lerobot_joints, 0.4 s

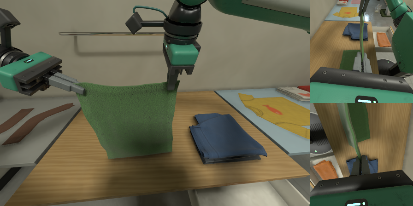R joints 137 32 -88 113 121 -96 -7, 417 -82 1141, 28 0 -96, 96 -1 28, 3. L joints 148 67 -119 119 -18 57 121, 417 169 1141, 0 -87 -50, -98 9 -15, 3. Torso joints 460. Base. Head -6 34. Camera 142 -7 1269, 82 -8 -57, -10 -99 0
{"right_j1.pos": 136.8, "right_j2.pos": 32.1, "right_j3.pos": -88.0, "right_j4.pos": 112.7, "right_j5.pos": 121.0, "right_j6.pos": -96.1, "right_j7.pos": -6.8, "right_grip.pos": 3, "left_j1.pos": 147.9, "left_j2.pos": 67.2, "left_j3.pos": -119.1, "left_j4.pos": 119.5, "left_j5.pos": -17.8, "left_j6.pos": 57.1, "left_j7.pos": 121.0, "left_grip.pos": 3, "t1.pos": 460.1, "forward.pos": 0.0, "left.pos": 0.0, "turn_left.pos": 0.0, "pan.pos": -5.8, "tilt.pos": 34.5}

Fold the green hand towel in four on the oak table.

{"right_j1.pos": 134.6, "right_j2.pos": 33.2, "right_j3.pos": -88.3, "right_j4.pos": 120.3, "right_j5.pos": 124.5, "right_j6.pos": -92.5, "right_j7.pos": -1.2, "right_grip.pos": 4, "left_j1.pos": 145.8, "left_j2.pos": 73.8, "left_j3.pos": -118.6, "left_j4.pos": 129.2, "left_j5.pos": -23.9, "left_j6.pos": 54.1, "left_j7.pos": 125.5, "left_grip.pos": 4, "t1.pos": 460.7, "forward.pos": 0.0, "left.pos": -0.1, "turn_left.pos": 0.0, "pan.pos": -5.7, "tilt.pos": 34.6}
